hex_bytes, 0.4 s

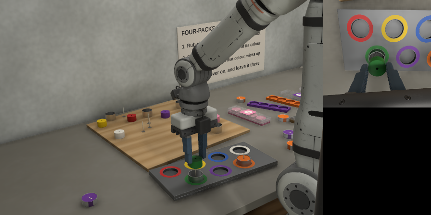R 60 443 835, 0 100 0, 84 0 53, 34. Base. Camera 529, -2 35 94, 100 6 0

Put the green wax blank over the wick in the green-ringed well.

7FE8008A3800800800B7D800800800
